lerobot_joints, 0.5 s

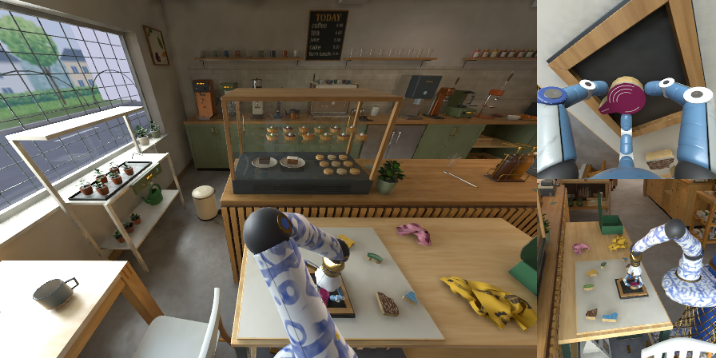R joints 138 -48 116 132 67 48 -10, 387 -62 842, -1 2 -100, 49 -87 -3, 56, tips 0 -36 140, 31 18 139, -31 18 139. Torso joints 535. Base. Camera 30 150 1582, 85 -1 -52, -1 -100 0
{"j1.pos": 138.2, "j2.pos": -48.4, "j3.pos": 116.4, "j4.pos": 131.6, "j5.pos": 67.3, "j6.pos": 48.0, "j7.pos": -9.9, "grip.pos": 39, "thumb_x.pos": 0.0, "thumb_y.pos": -36.1, "thumb_z.pos": 139.6, "index_x.pos": 30.8, "index_y.pos": 18.1, "index_z.pos": 138.8, "middle_x.pos": -30.9, "middle_y.pos": 17.7, "middle_z.pos": 138.8, "t1.pos": 534.9, "forward.pos": 0.0, "left.pos": 0.0, "turn_left.pos": 0.0}

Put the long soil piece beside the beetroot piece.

{"j1.pos": 133.7, "j2.pos": -45.0, "j3.pos": 109.6, "j4.pos": 131.2, "j5.pos": 60.5, "j6.pos": 51.5, "j7.pos": -5.2, "grip.pos": 50, "thumb_x.pos": 0.0, "thumb_y.pos": -43.3, "thumb_z.pos": 146.4, "index_x.pos": 38.4, "index_y.pos": 22.1, "index_z.pos": 146.8, "middle_x.pos": -38.3, "middle_y.pos": 22.0, "middle_z.pos": 146.8, "t1.pos": 534.8, "forward.pos": 0.1, "left.pos": -0.1, "turn_left.pos": 0.0}
